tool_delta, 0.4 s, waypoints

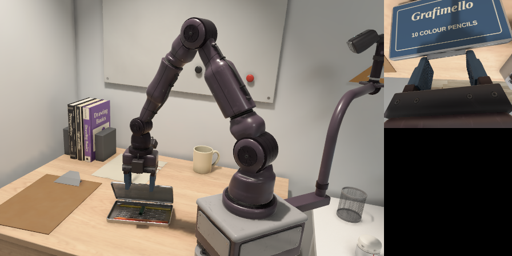R -123 465 877, 0 100 0, 100 0 -5, 60. Camera 1366, 2 31 95, 100 -6 0

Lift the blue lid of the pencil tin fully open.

R545501483500501500499
